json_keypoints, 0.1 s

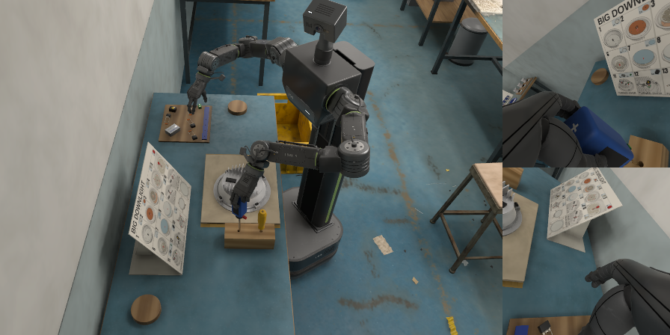R 419 -331 189, 0 0 -100, 91 42 0, 81, tips 13 -10 103, 20 89 104, 5 89 105, -8 34 55, -18 33 50. L 545 253 246, 0 0 -100, -93 -37 0, 36, tips 14 -15 104, 20 -64 105, 5 -64 105, -9 -36 47, -18 -35 43. Base. Camera 1035 1028 1410, -38 -56 -74, -86 51 5
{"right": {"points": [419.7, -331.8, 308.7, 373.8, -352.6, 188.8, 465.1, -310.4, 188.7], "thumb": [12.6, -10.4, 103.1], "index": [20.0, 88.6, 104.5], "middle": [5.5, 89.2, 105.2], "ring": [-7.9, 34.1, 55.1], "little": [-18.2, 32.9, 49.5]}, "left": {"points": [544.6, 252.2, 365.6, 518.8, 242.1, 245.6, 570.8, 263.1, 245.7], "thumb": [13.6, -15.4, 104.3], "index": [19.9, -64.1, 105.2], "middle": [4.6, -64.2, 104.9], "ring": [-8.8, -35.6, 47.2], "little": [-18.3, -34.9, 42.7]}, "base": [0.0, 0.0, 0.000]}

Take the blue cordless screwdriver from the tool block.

{"right": {"points": [419.8, -332.0, 308.5, 374.0, -352.7, 188.6, 465.3, -310.5, 188.5], "thumb": [12.6, -10.5, 103.1], "index": [20.0, 88.8, 104.4], "middle": [5.0, 89.2, 105.1], "ring": [-7.9, 34.1, 55.2], "little": [-17.9, 33.0, 48.9]}, "left": {"points": [544.6, 251.3, 375.9, 525.3, 244.1, 255.9, 563.6, 259.5, 255.9], "thumb": [16.5, -46.8, 93.8], "index": [18.2, -46.7, 101.3], "middle": [4.4, -49.6, 100.4], "ring": [-9.0, -35.7, 47.1], "little": [-18.0, -34.9, 42.6]}, "base": [0.0, -0.1, 0.000]}
